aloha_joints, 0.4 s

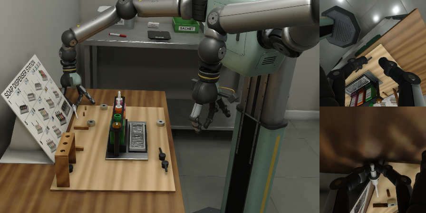R joints 84 50 -122 50 -55 33 -70, 568 -504 20, 1 25 -97, -98 21 4, 3, tips 0 -11 144, 23 91 138, 0 9 146, -23 91 139. L joints 133 51 -128 135 -70 16 7, 396 250 251, 0 0 -100, 94 33 0, 21, tips 0 20 145, 23 -102 129, 0 -19 147, -23 -103 129. Torso joints 838. Base. Camera 998 1013 764, -46 -78 -43, -87 48 6
[2.324, 0.893, -2.234, 2.349, -1.229, 0.283, 0.115, 0.17, 0.000, 0.020, 0.145, 0.023, -0.102, 0.129, 0.000, -0.019, 0.147, -0.023, -0.103, 0.129, 1.463, 0.875, -2.124, 0.870, -0.965, 0.583, -1.217, 0.02, 0.000, -0.011, 0.144, 0.023, 0.091, 0.138, 0.000, 0.009, 0.146, -0.023, 0.091, 0.139, 0.838, 0.000, 0.000, 0.000]

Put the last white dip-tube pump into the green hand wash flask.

[2.324, 0.893, -2.234, 2.349, -1.229, 0.283, 0.115, 0.17, 0.000, 0.020, 0.145, 0.023, -0.103, 0.129, 0.000, -0.019, 0.147, -0.023, -0.103, 0.129, 1.466, 0.876, -2.125, 0.869, -0.968, 0.584, -1.218, 0.00, 0.000, -0.007, 0.143, 0.023, 0.084, 0.143, 0.000, 0.002, 0.143, -0.023, 0.088, 0.140, 0.838, 0.000, 0.000, 0.000]
